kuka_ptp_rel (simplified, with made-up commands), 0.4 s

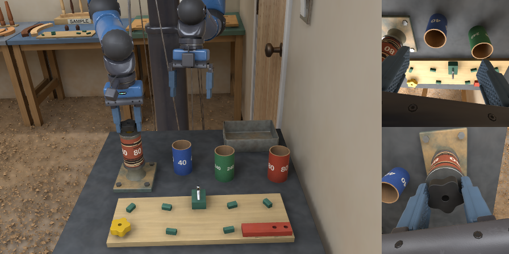R joints -19 37 56 0 -92 -166, 615 -30 179, 0 0 -100, 10 -100 0, 44. L joints -10 8 107 0 -101 0, 520 136 230, 24 -4 -97, 18 98 0, 94. Torso joints 832. Base. Camera 1460 193 640, -87 -6 -48, -4 100 -4

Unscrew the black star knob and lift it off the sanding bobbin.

R: PTP_REL {A1 -0.03, A2 -0.02, A3 0.06, A4 0.01, A5 0.01, A6 -0.65}
R: GRIP(56.9)
